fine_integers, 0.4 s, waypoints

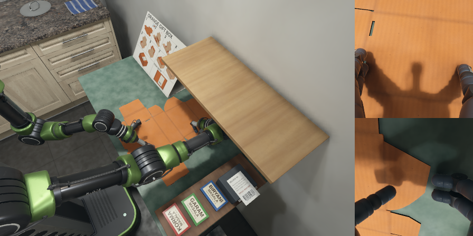R 710 -159 11, -3 13 -99, 21 -97 -13, 45, tips 0 -32 129, 12 30 130, -12 30 130. L 475 -1 19, 59 6 -81, 4 -100 -4, 126, tips 0 75 145, 12 -74 147, -12 -75 146. Base. Camera 349 -474 925, 30 44 -85, 83 -55 1
71035,-15875,1136,-29896,-3223,165,4532,0,-3194,12907,1152,3049,13050,-1151,3049,13050,47485,-137,1927,-29391,-396,-9519,12610,0,7460,14546,1151,-7408,14653,-1152,-7525,14621,0,0,0

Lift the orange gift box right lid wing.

71080,-15743,-86,-29895,-3224,177,4576,0,-3215,12913,1151,3076,13058,-1151,3076,13058,47311,46,263,-29407,-350,-9206,12610,0,7624,14460,1151,-7410,14652,-1151,-7020,14817,9,14,2
